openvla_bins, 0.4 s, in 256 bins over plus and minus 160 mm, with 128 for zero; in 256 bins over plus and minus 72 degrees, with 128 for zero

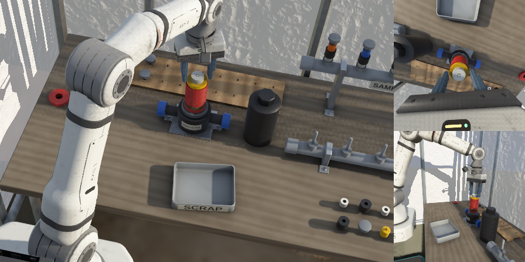R 1 -137 1586, -5 62 79, -98 12 -16, 52. Camera 1354, 6 -61 -79

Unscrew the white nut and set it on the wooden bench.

129 128 128 128 128 128 28
